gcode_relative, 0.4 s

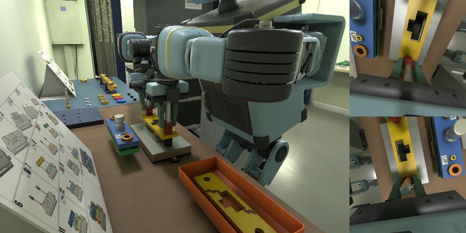R 345 -85 988, 0 35 -94, 100 -1 0, 28. L 349 84 987, 0 -1 -100, -100 1 0, 28. Base. Camera 598 614 1226, -43 -83 -35, -89 45 1

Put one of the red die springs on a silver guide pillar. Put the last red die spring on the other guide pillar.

T1 G91 G1 X-0.7 Y0.8 Z-0.7 A0.0 B-0.4 C0.0 S49.8
T2 G91 G1 X-0.6 Y-0.1 Z-0.2 A0.0 B0.0 C0.0 S49.8
